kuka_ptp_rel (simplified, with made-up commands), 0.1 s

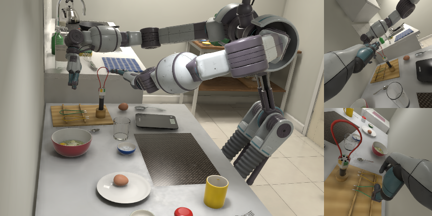R joints 91 33 -65 59 102 -75 -66, 866 -193 163, 0 1 -100, 10 100 1, 28, tips 24 25 133, 25 91 135, 9 55 93. L joints 124 56 -125 118 17 3 64, 639 61 227, 21 -43 -88, -37 80 -48, 35, tips 73 -128 92, 38 -177 119, 6 -190 125. Torso joints 481. Base. Camera 853 1611 808, -23 -90 -37, -97 20 11

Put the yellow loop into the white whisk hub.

R: PTP_REL {A1 -0.32, A2 -1.98, A3 -0.21, A4 -1.98, A5 -0.15, A6 -1.13, A7 -3.17}
R: GRIP(27.9)
